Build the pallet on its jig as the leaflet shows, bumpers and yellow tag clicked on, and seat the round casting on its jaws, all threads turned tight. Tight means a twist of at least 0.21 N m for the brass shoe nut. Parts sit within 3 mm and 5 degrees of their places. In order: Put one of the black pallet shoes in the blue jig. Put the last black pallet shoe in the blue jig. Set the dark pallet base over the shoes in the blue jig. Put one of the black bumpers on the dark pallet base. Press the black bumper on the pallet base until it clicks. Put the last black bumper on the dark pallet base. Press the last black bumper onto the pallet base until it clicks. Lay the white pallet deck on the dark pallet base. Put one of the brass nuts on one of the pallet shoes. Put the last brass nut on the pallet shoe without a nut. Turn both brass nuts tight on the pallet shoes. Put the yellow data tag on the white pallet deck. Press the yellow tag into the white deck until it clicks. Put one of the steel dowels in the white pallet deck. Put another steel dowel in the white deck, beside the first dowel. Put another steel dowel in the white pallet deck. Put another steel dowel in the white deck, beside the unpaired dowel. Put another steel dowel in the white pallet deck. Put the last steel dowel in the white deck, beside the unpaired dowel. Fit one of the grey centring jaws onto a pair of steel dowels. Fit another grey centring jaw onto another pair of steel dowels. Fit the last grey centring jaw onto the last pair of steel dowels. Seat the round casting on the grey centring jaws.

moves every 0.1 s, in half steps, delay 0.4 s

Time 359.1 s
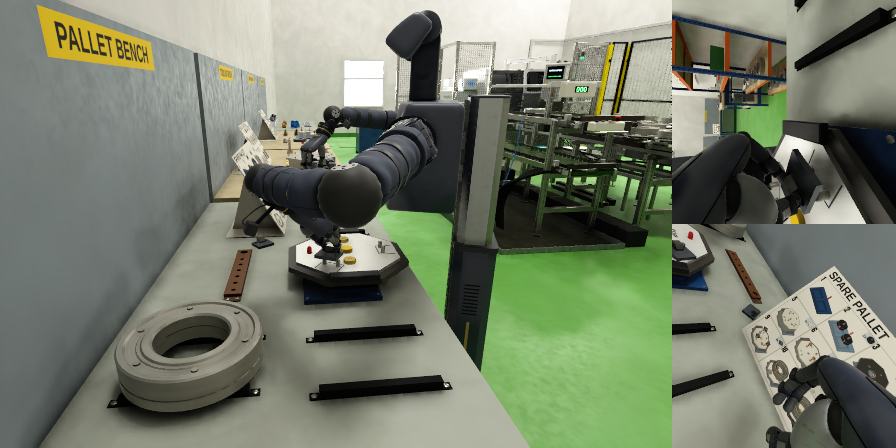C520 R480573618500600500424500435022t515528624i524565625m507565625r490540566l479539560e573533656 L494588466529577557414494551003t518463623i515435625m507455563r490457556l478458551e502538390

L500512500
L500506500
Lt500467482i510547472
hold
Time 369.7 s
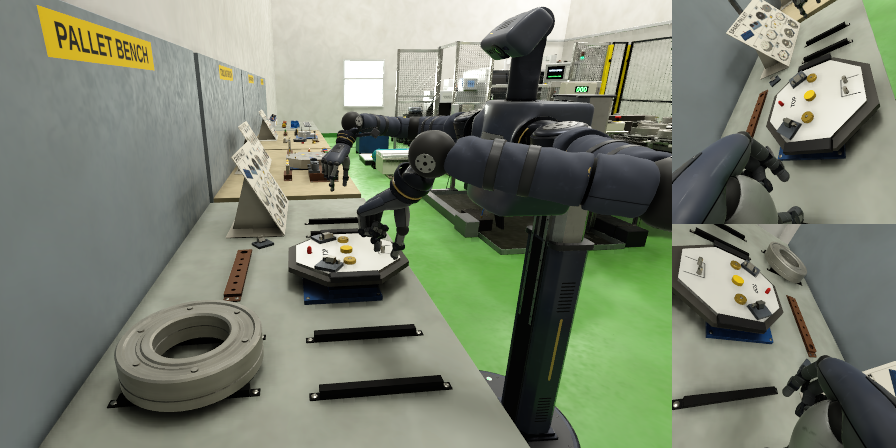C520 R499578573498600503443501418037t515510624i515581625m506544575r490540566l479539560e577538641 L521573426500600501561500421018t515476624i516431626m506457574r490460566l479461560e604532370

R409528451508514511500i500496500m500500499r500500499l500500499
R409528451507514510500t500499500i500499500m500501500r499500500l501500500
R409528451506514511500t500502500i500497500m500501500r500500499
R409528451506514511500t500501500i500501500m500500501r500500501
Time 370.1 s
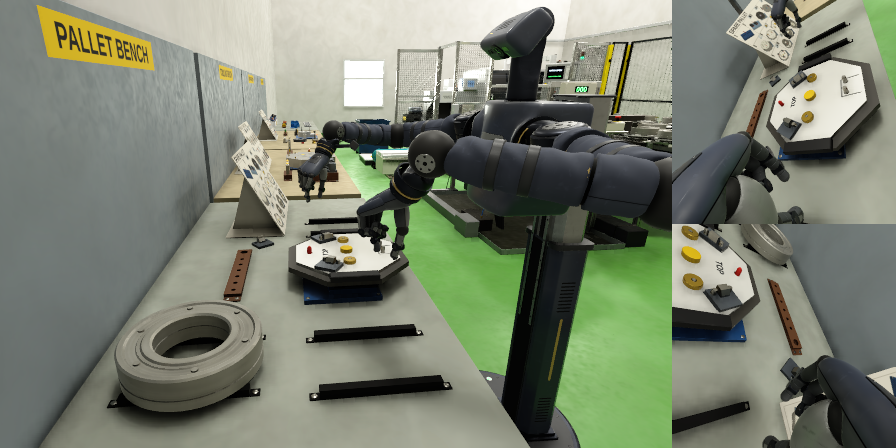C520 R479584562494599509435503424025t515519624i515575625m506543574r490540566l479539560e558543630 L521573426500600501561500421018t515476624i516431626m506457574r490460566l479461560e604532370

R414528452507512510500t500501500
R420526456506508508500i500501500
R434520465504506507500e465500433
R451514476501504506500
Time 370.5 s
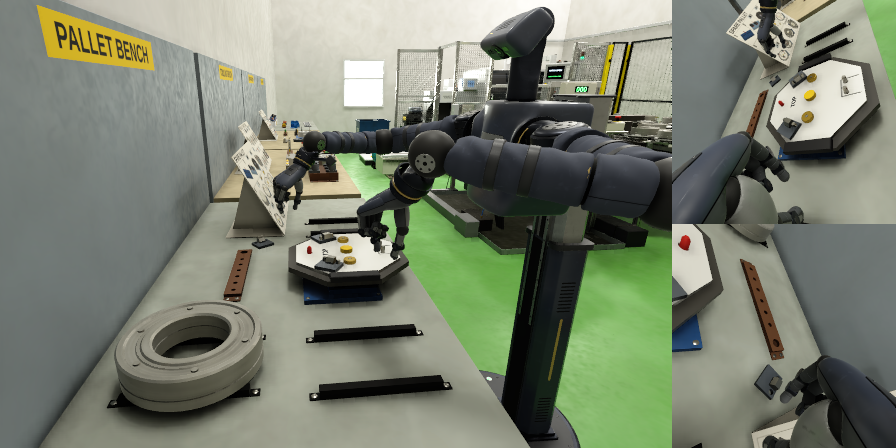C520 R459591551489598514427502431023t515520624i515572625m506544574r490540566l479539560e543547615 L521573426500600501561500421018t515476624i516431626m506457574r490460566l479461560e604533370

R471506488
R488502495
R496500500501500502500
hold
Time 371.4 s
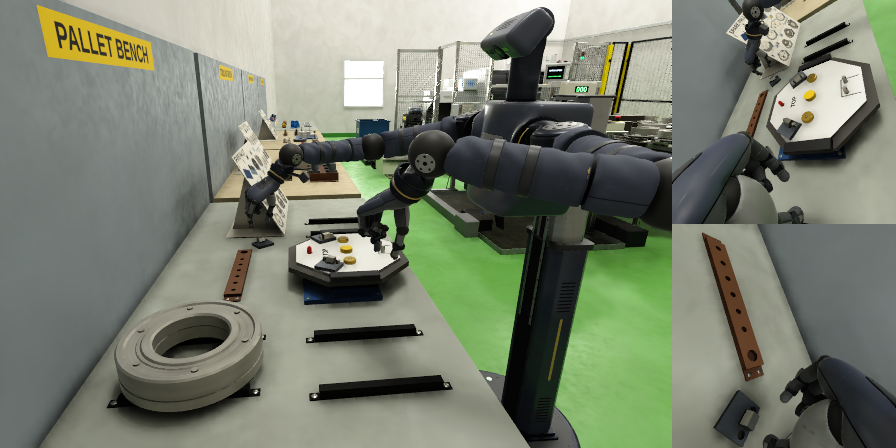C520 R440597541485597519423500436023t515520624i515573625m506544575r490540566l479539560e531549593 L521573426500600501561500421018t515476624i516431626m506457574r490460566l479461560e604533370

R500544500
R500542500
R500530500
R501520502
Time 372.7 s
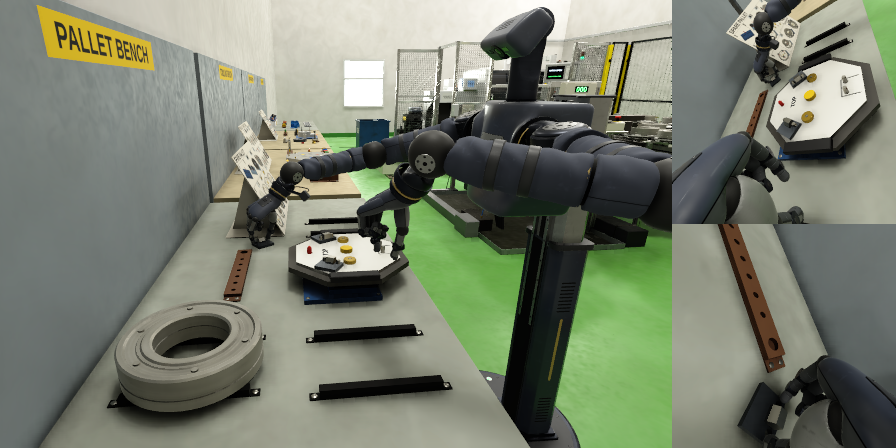C520 R440610542485597519423500437022t515521624i515573625m506544575r490540566l479539560e532555591 L521573426500600501561500421018t515476624i516431626m506457574r490460566l479461560e604533370

Rt500504500
Rt500504500
Rt500504500
Rt500504500
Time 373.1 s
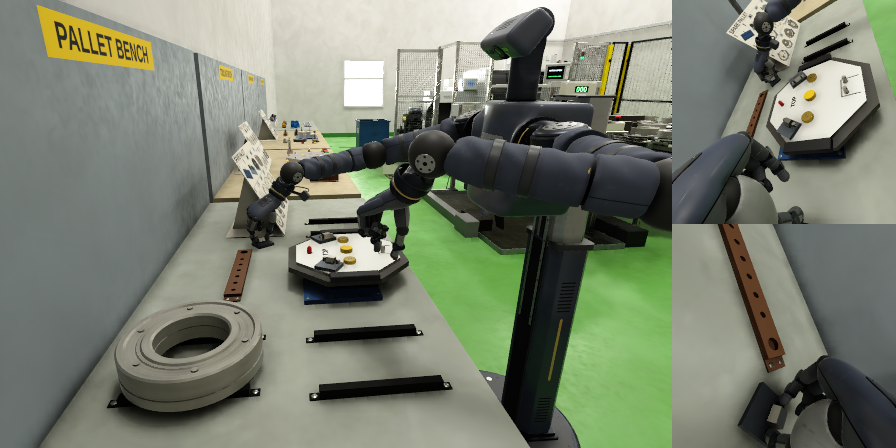C520 R440610542485597519423500437015t515527624i515571625m506543575r490540566l479539560e532555591 L521573426500600501561500421018t515476624i516431626m506457574r490460566l479461560e604533370

Rt500508498i500491499m500500499r500500499l500500499
Rt502524490i503474492m500500497r500500497l500500498
Rt505536481i506462483l500500497
Rt505537478i507462480m500500497r500500497
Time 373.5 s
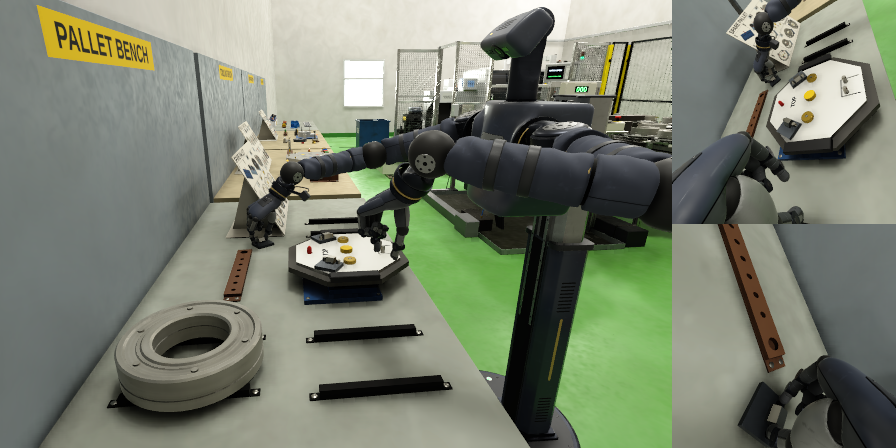C520 R440610542485597519423500437011t515531625i515572626m506543575r490540566l479539560e532555591 L521573426500600501561500421018t515476624i516431626m506457574r490460566l479461560e604533370

Rt505538478i507461479m500500497r500500497l501500497
Rt505537479m500500497r500500497
Rm500500497r500500497l501501498
Rm500500497r500500497l500500498
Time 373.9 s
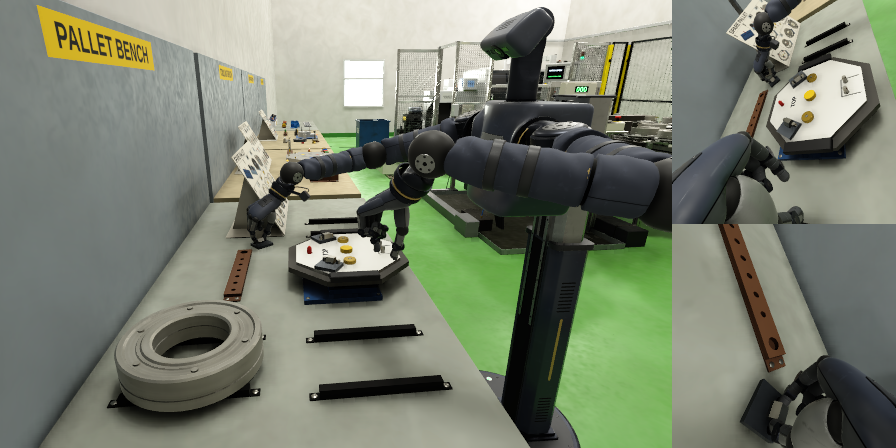C520 R440610542485597519423500437002t516537623i515566624m506544572r490540564l479539557e532555591 L521573426500600501561500421018t515476624i516431626m506457574r490460566l479461560e604533370

hold
R500498500m500500497r500501497l500500498
R500490500
R502478499500498500500m500500497
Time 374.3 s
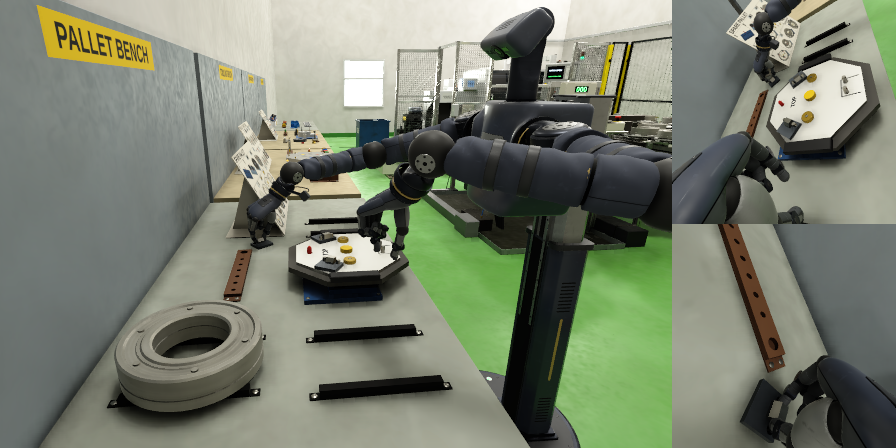C520 R440610542485597519423500437002t516538623i516566625m506544568r490540560l479540554e532555591 L521573426500600501561500421018t515476624i516431626m506457574r490460566l479461560e604533370

R507454496500494500500m500501498r499501499l500501499
R514432493500492500500e500466521
R532422483500486500500
R550420471499482498500m500501499r500501499l500501499
R566430463498478496500
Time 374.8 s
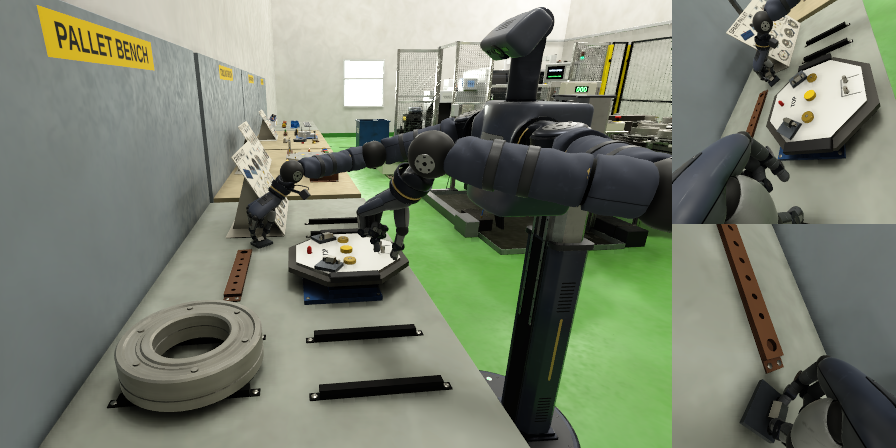C520 R440608541485597519423500436002t515538623i516566625m506544565r490541557l479539552e532554592 L521573426500600501561500421018t515476624i516431626m506457574r490460566l479461560e604533370

R576440456498476496500
R585454451499472498500
R588464449499470498500
R590472448498470496500e507488517
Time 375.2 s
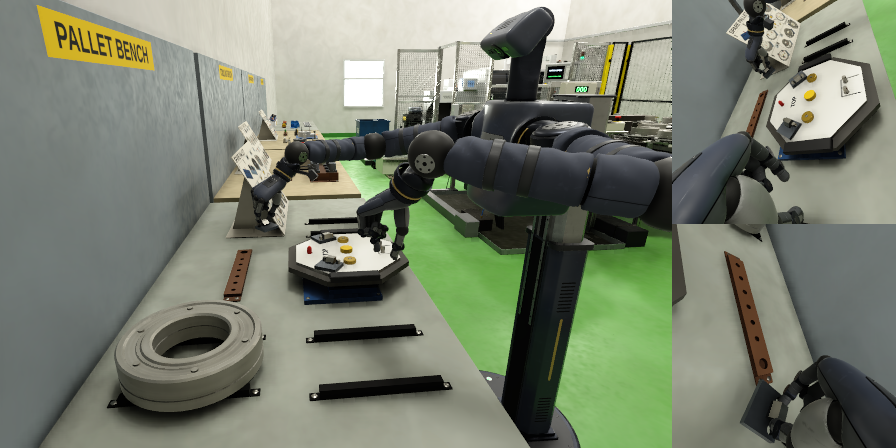C520 R447593538483597517430500429002t515538623i516566625m506545563r490541557l478541552e533548597 L521573426500600501561500421018t515476624i516431626m506457574r490460566l479461560e604533370

R592476447498470496500
R594482446499468498500
R595486444499468498500
R595490444499468498500
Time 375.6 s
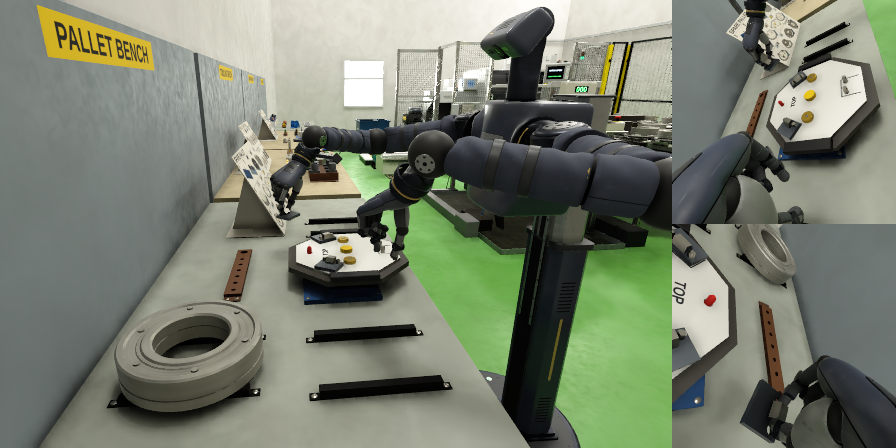C520 R465582527481597513446500416002t515538623i516566625m506545562r490542556l478541551e535545603 L521573426500600501561500421018t515476624i516431626m506457574r490460566l479461560e604533370

R595492444498468501500
R593494445498470501500
R594496446500472500500e490498481
R594500446500474500500e487498475
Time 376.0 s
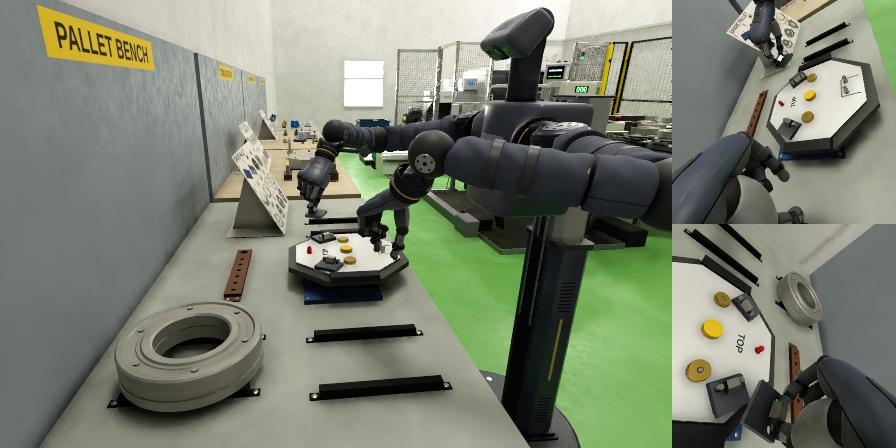C520 R485578515479597508467500406002t515538623i516566625m506545562r490542556l478541551e536544605 L521573426500600501561500421018t515476624i516431626m506457574r490460566l479461560e604533370

R591504445500476500500
R585518451500480500500
R574528456500484500500
R552536470500488500500
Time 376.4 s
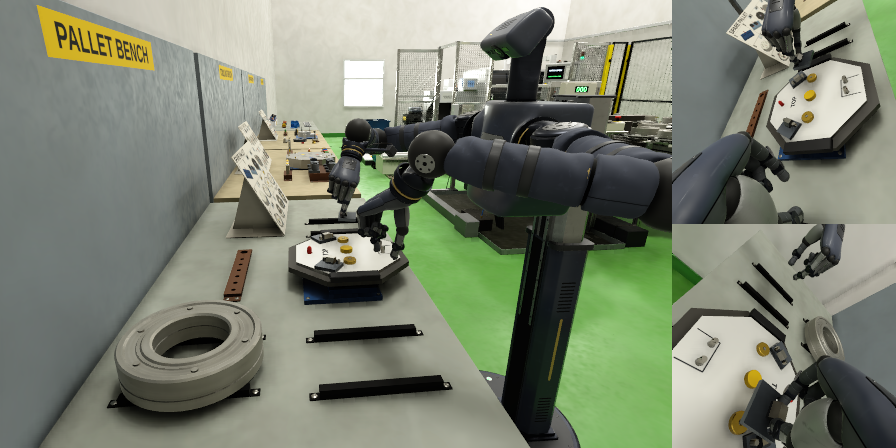C520 R506577503477597502489500401002t515538623i516566625m506545562r490542556l478541551e535545602 L521573426500600501561500421018t515476624i516431626m506457574r490460566l479461560e604533370

R528538485
R511530494500498500500
R502516499
hold
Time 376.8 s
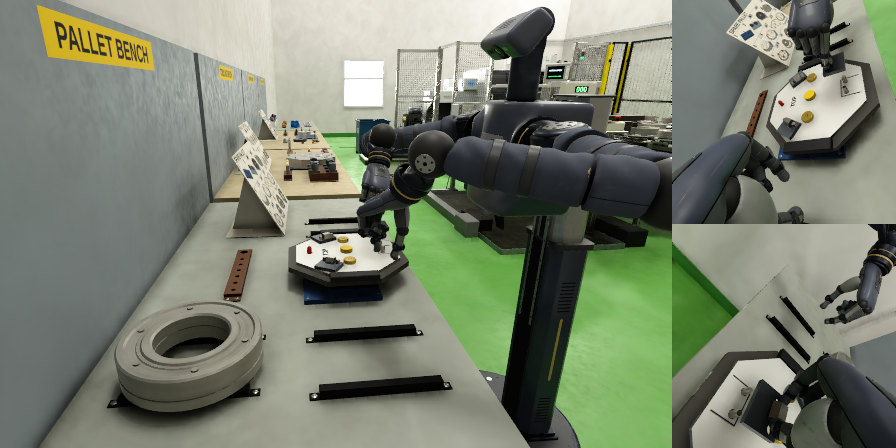C520 R525581492476597499505500400002t515538623i516566625m506545562r490542556l478541551e532548595 L521573426500600501561500421018t515476624i516431626m506457574r490460566l479461560e604533370

hold
hold
hold
hold
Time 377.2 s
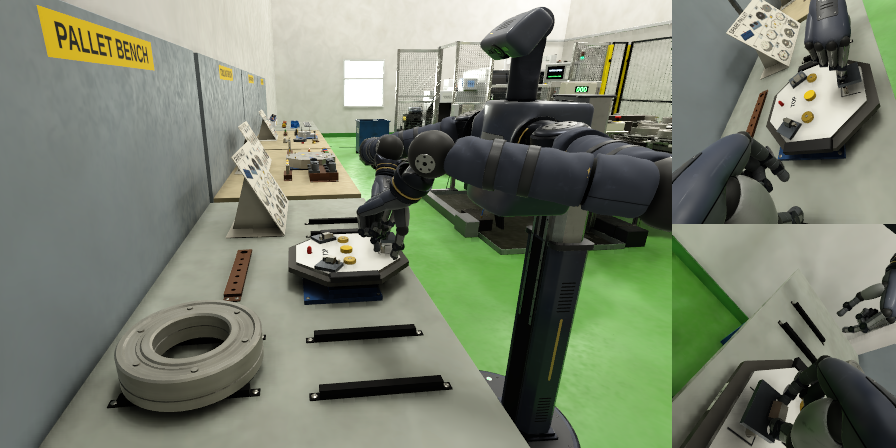C520 R528587490476597498508500400002t515538623i516566625m506545562r490542556l478541551e532552593 L521573426500600501561500421018t515476624i516431626m506457574r490460566l479461560e604533370

hold
R499498503
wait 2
R502498499
hold
R500500500499502498500
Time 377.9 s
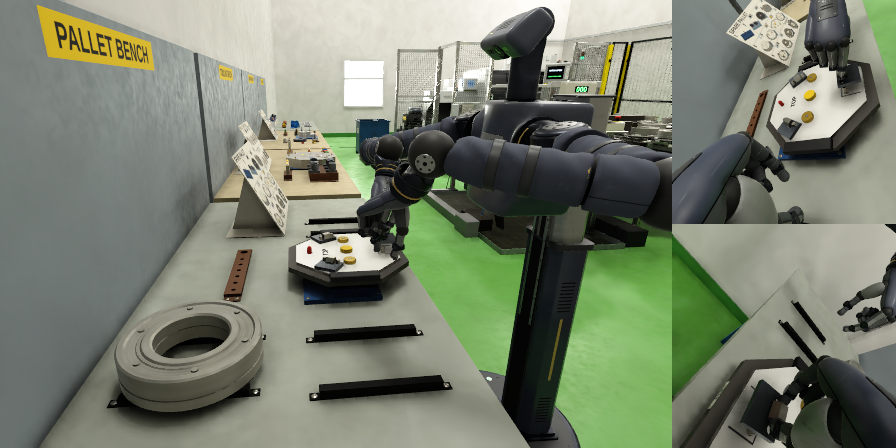C520 R528587490476597498508500400002t515538623i516566625m506545562r490542556l478541551e532552593 L521573426500600501561500421018t515476624i516431626m506457574r490460566l479461560e604533370

R500502500498502496500
R499504503497504495500
R499506503495506496500
R500510500t507536479i507461479r500501500l500501500
R500516500499502498500
R500518500
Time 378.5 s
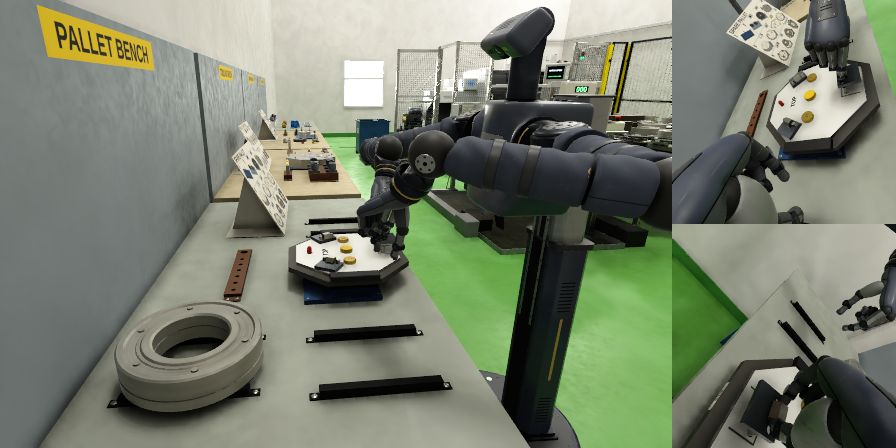C520 R528588490477597498507500400002t515538623i516566625m506545562r490542556l478541551e532552594 L521573426500600501561500421018t515476624i516431626m506457574r490460566l479461560e604533370

R501514502
R501508502
hold
Rt503536479
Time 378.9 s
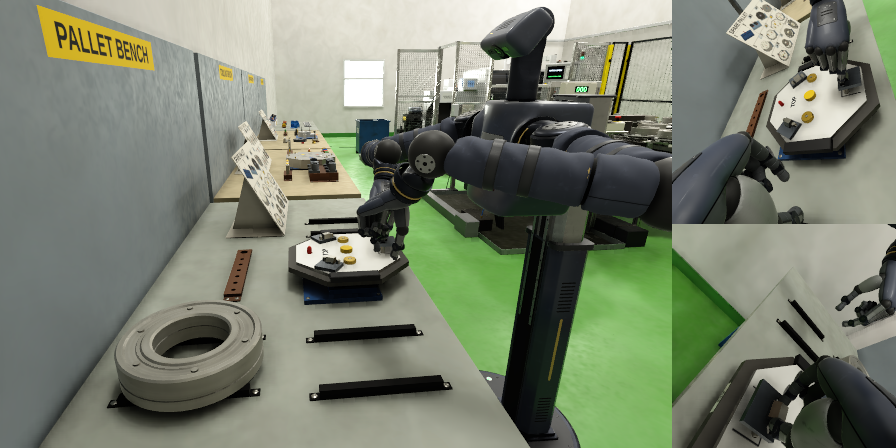C520 R528590490479598497504498400002t517538623i515566624m506545562r490543556l478542551e533554595 L521573426500600501561500421018t515476624i516431626m506457574r490460566l479461560e604533370

hold
hold
hold
R500502500t501520492i504478493
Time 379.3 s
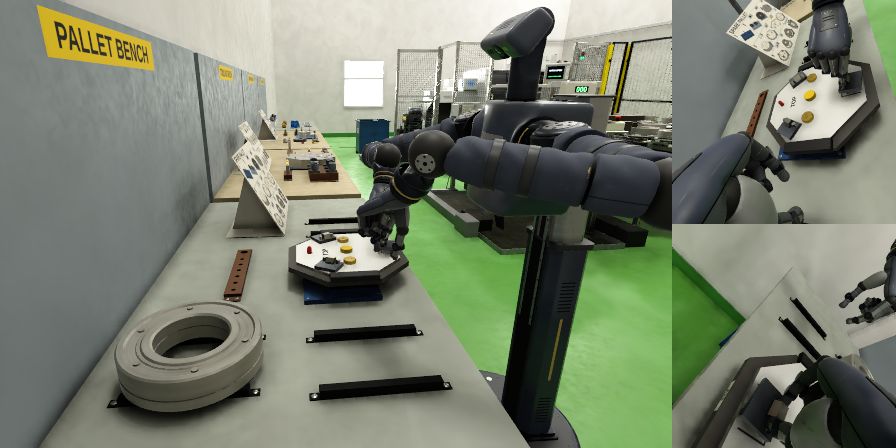C520 R528592490479598497504497400002t518538623i515566624m506545562r490543556l478542551e534556595 L521573426500600501561500421018t515476624i516431626m506457574r490460566l479461560e604533370

Rt501500500i500499500
Rt500499500i500501500
Rt500498500i499503500
Rt500497500i500503500
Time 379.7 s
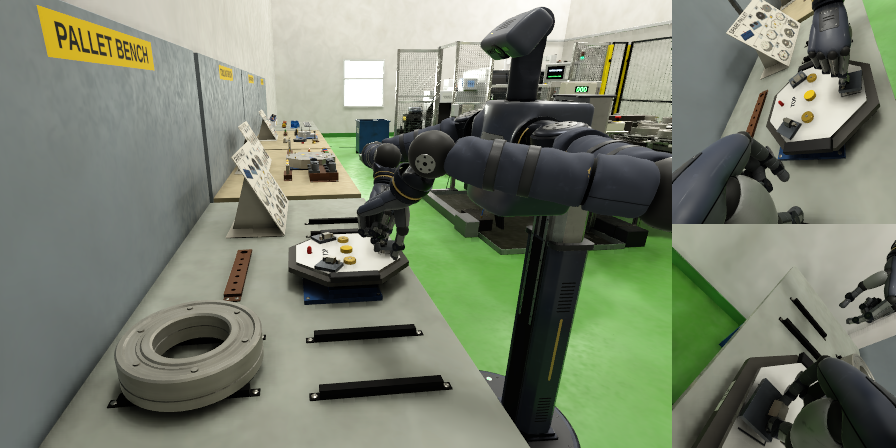C520 R528592490479598497504498400002t518538623i515566624m506545562r490543556l478542551e534556595 L521573426500600501561500421018t515476624i516431626m506457574r490460566l479461560e604533370

Rt500497500i500503500
Rt500497500i500502500
Rt500497500i500499500
Ri500496500
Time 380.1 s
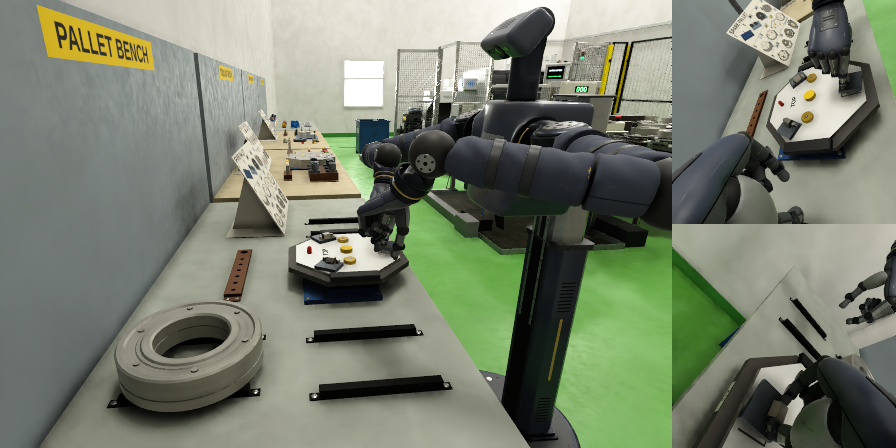C520 R528592490479598497504498400006t518536623i515568625m506545562r490543556l478542551e534556595 L521573426500600501561500421018t515476624i516431626m506457574r490460566l479461560e604533370

hold
Ri500496499
Ri500497499
Rt501499500i501497499
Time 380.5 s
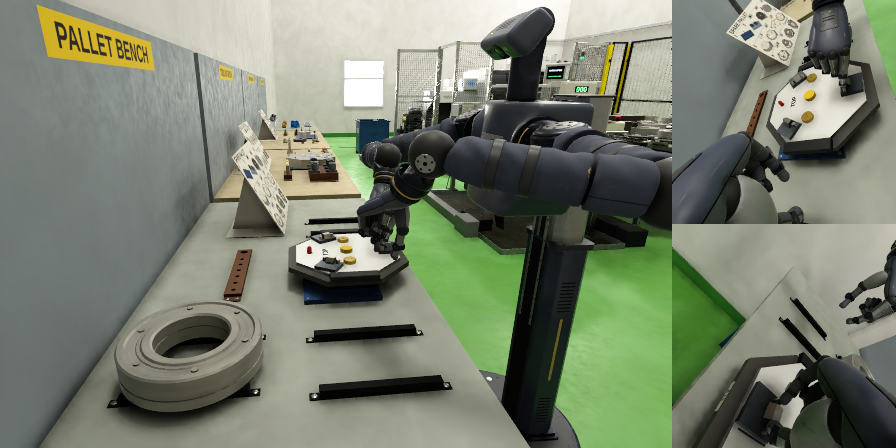C520 R528592490479598497504498400009t517534623i515571625m506545562r490543556l478542551e534556595 L521573426500600501561500421018t515476624i516431626m506457574r490460566l479461560e604533370

Ri500499500
R500496500
R500486500i500500501
R500474500t500501500
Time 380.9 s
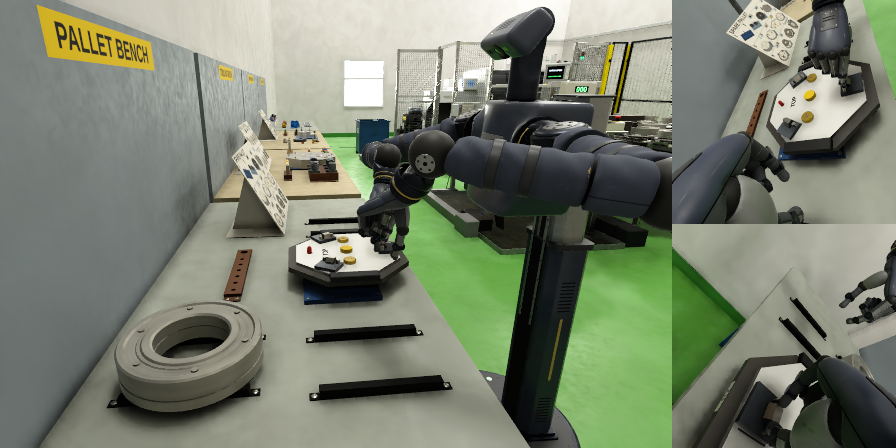C520 R528592490479598497504497400008t517532623i515566624m506545562r490543556l478542551e534556595 L521573426500600501561500421018t515476624i516431626m506457574r490460566l479461560e604533370

R500466500t498495501i500502501m500499505r500499502l501498502
R500470500t498494501i500502500m500499504r500498506l500499503
R500482500t498494501i500502500m500499507r500499504l500499504
R500492500t498496501m500500503r500499503l500499503
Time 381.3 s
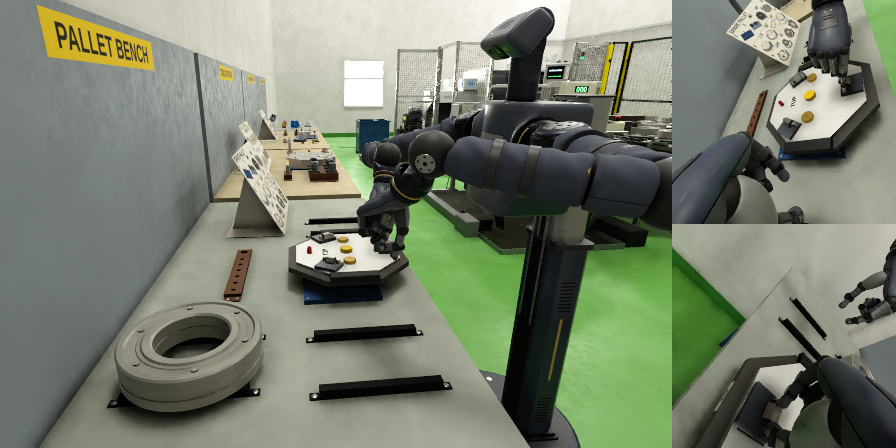C520 R528591490479598497504498400009t518531623i515566624m506545562r490543556l478542551e534555595 L521573426500600501561500421018t515476624i516431626m506457574r490460566l479461560e604533370

Ri500501500m500498505r500500502l501497504
Rm500499504l501498503
Rr500500502l501500504
Rm500500502r500500502l500500502
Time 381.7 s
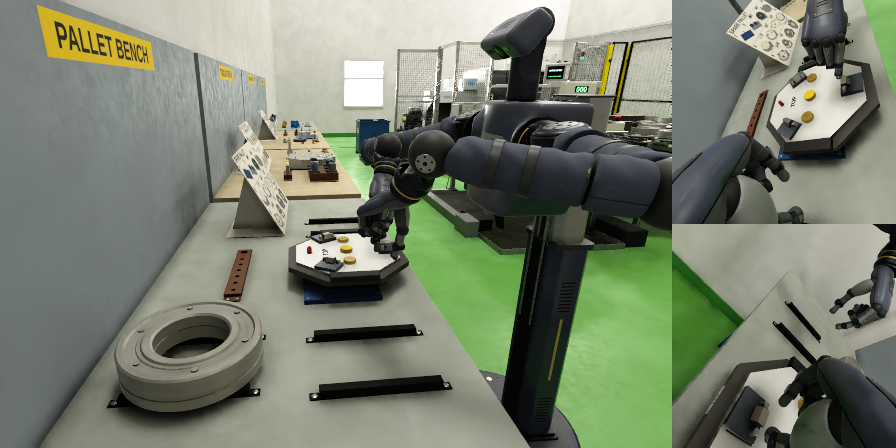C520 R528585490479598497504498400014t517526624i515568625m506544567r490541561l478541554e533552594 L521573426500600501561500421018t515476624i516431626m506457574r490460566l479461560e604533370

Rm500501502r500500502 L498500505
Rr500500502l500500501 L493500513500504500500
L484502531500508500500
L472504551500514500500
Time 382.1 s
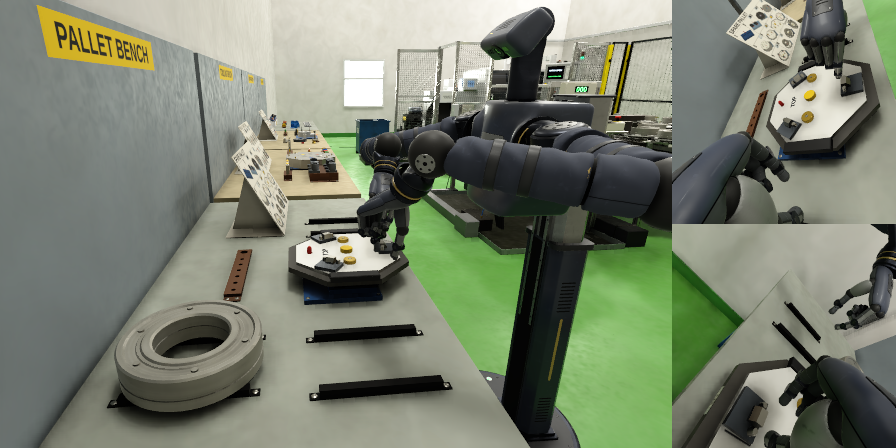C520 R528585490479598497504498400017t515524624i515569625m506543572r490541563l479539559e532552594 L521573426500600501561500421018t515476624i516431626m506457574r490460566l479461560e604533370

Rr500499501 L462508570500524500500
L455510582500534500500
L451514591498540501500
L450518594498542501500e390518553
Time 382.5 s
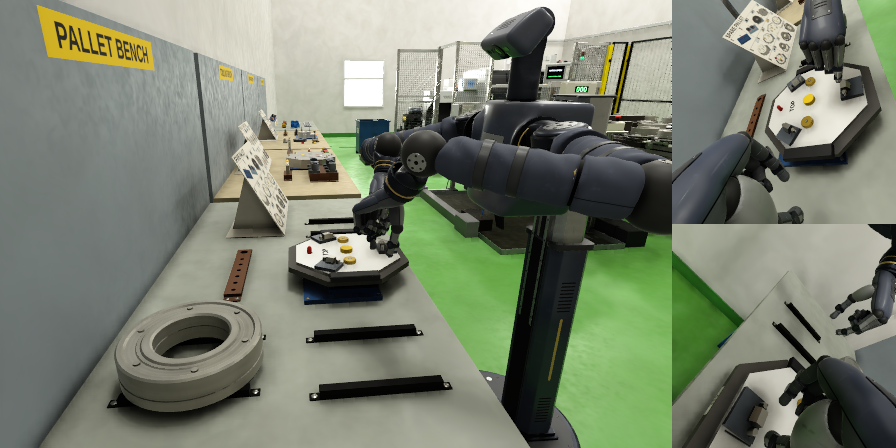C520 R528585490479598497504498400017t515524624i515569625m506543574r490541565l478539560e532552594 L519574430500600501558501419018t515476624i516431626m506457574r490460566l479461560e600533370

L453524590500538500500
L458532583501534502500
L468542564501528502500
L479544538501516502500
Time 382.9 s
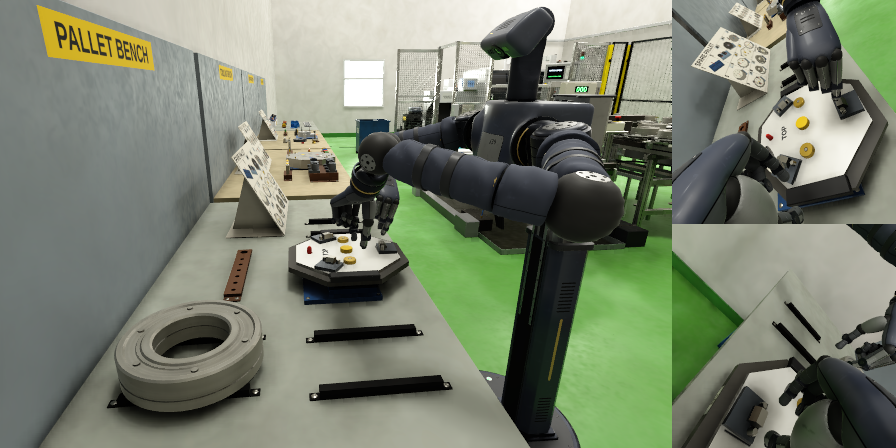C520 R528585490479598497504498400017t515524624i515569625m506543574r490540566l479539560e532552594 L508576449500600500534500406018t515476624i516431626m506457574r490460566l479461560e579538377

L491536518500508500500
L498522505
L500508500
hold
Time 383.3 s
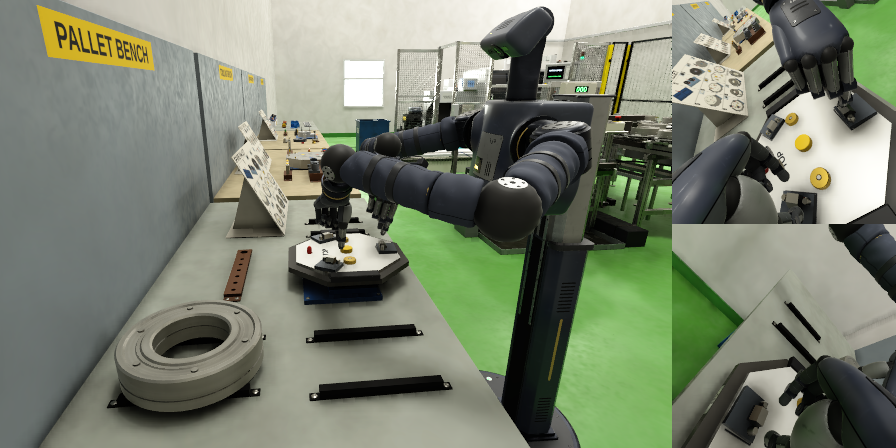C520 R528585491479598497504498400017t515524624i515569625m506543574r490540566l479539560e533552594 L500584465500600500511500401018t515476624i516431626m506457574r490460566l479461560e560543389

hold
L500506500
L500514500
L500520500
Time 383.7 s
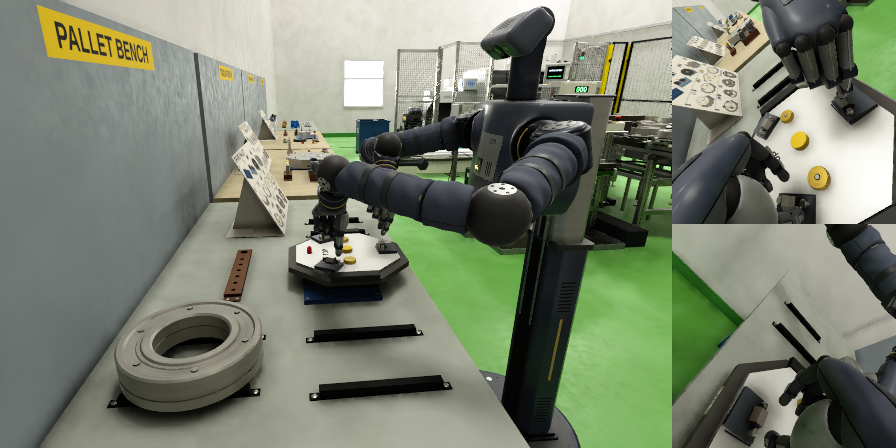C520 R528585490479598497504498400017t515524624i515569625m506543574r490540566l479539560e533552594 L499588466500600500509500400018t515476624i516431626m506457574r490460566l479461560e558546392

L501524502499500503500
L499522503
L499518503
L500510504
L499504507
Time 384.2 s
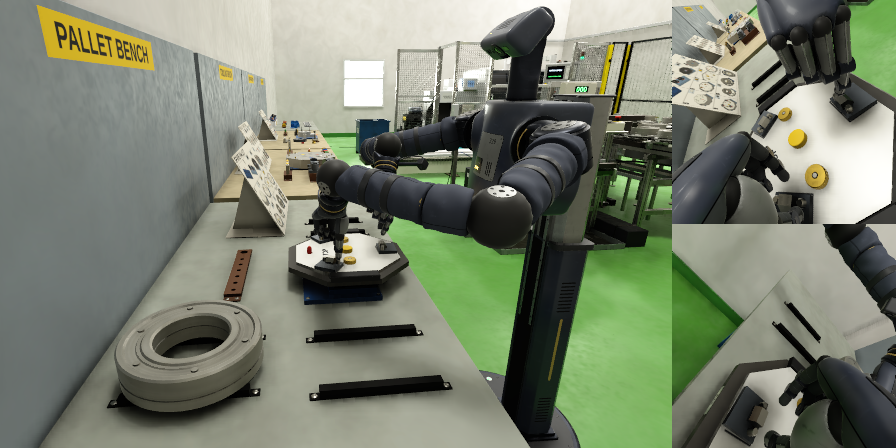C520 R528585490479598497504497400017t515524624i515569625m506543574r490540566l479539560e533552594 L499591466500600500509500400018t515476624i516431626m506457574r490460566l479461560e558547392

L499502507t500499501
L500502504
hold
R500500500 Lt500497500
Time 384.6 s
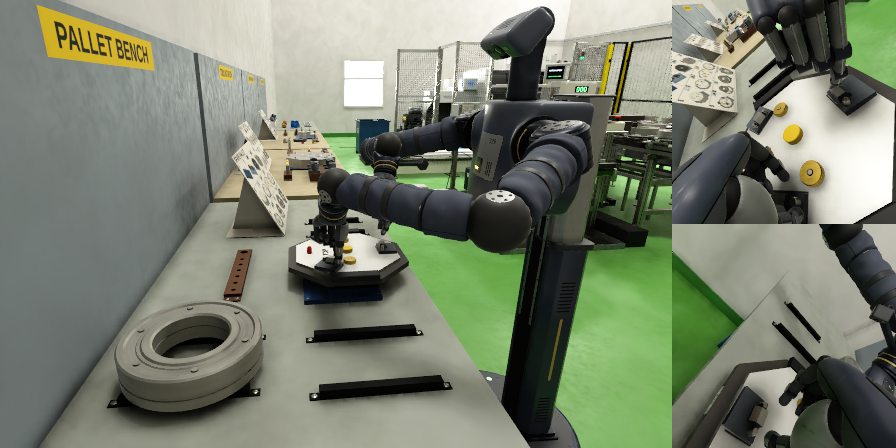C520 R528585490479598497504498400017t515524624i515569625m506543574r490540566l479539560e533552594 L499595467499600500509500400018t515476624i516431626m506457574r490460566l479461560e558549392

Lt500496500
Lt500496499
hold
L500494500t500496499e499492498
L500482500e500484496
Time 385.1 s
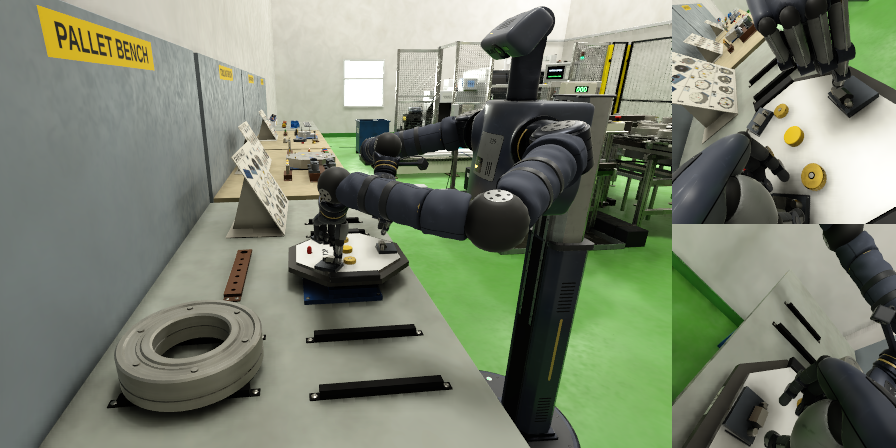C520 R528585490479598497504498400017t515524624i515569625m506543574r490540566l479539560e533552594 L499595468499600499509500400019t515478625i516431626m506457574r490460566l479461560e558549393

L500468500t500499500
L502462499t500501500
L501470497t500502500
L501482497
